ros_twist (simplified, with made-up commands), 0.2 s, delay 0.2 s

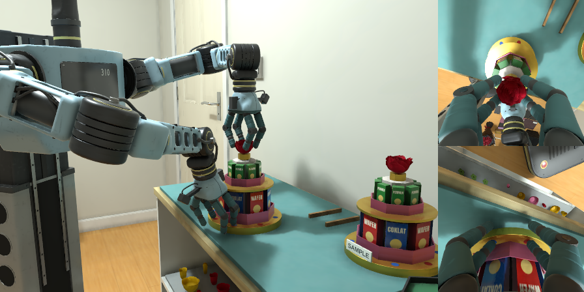R 383 112 40, 11 27 -96, -92 39 0, 54, tips 19 -35 131, 19 35 131, -19 35 131, -19 -35 131. L 424 207 225, -1 0 -100, 89 -45 -1, 28, tips 19 22 130, 19 -22 131, -19 -23 131, -19 24 131. Base. Camera 724 -736 398, -36 92 -18, 93 36 -2

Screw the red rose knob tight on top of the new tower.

right_twist: {linear: {x: 0.000, y: 0.000, z: 0.000}, angular: {x: 0.00, y: 0.00, z: 0.00}}
right_gripper: {position: 0.054}
right_thumb: {thumb_x: 0.000, thumb_y: 0.000, thumb_z: 0.000}
right_index: {index_x: 0.000, index_y: 0.000, index_z: 0.000}
right_middle: {middle_x: 0.000, middle_y: 0.000, middle_z: 0.000}
right_ring: {ring_x: 0.000, ring_y: -0.002, ring_z: -0.005}
left_twist: {linear: {x: 0.000, y: -0.005, z: -0.001}, angular: {x: 0.00, y: 0.01, z: -2.25}}
left_gripper: {position: 0.014}
left_thumb: {thumb_x: 0.000, thumb_y: 0.000, thumb_z: 0.000}
left_index: {index_x: 0.000, index_y: 0.000, index_z: 0.000}
left_middle: {middle_x: 0.000, middle_y: 0.000, middle_z: 0.000}
left_ring: {ring_x: 0.000, ring_y: 0.000, ring_z: 0.000}
cmd_vel: {linear: {x: 0.000, y: 0.000}, angular: {z: 0.00}}
